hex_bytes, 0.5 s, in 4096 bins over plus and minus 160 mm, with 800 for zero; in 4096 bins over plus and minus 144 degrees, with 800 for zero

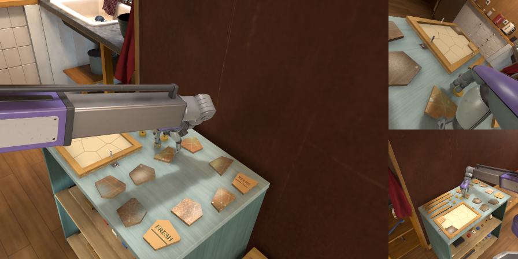R -31 674 816, 0 100 0, -88 0 48, 59, tips 15 11 122, 24 85 123, 6 85 123, -9 32 78, -19 32 70. Base. Camera 719, 6 58 81, 100 -10 0

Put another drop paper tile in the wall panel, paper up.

7FF8009238008028015D2800800800800800800800800800800800800800800800800800800
